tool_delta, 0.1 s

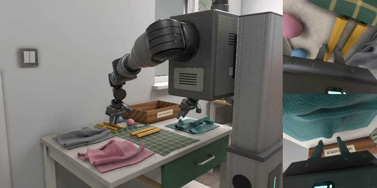R 246 367 1445, -39 82 43, -74 0 -67, 45. L -165 391 1332, -20 96 18, -66 0 -75, 27. Base. Camera 410, 0 15 99, 100 0 0

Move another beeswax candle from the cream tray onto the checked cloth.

R500500500 L500500500500499500475 B500500500
